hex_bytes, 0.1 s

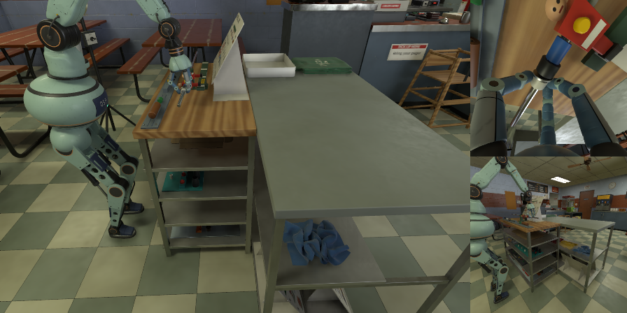R -216 418 1144, 17 98 -4, 98 -17 3, 16, tips 0 -36 146, 5 2 147, -6 2 147. Base. Camera 1332, 0 56 83, 100 0 0

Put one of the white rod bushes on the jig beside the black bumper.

800800800800800800E0D8007DD80182F81B80F7D281B80E800800800
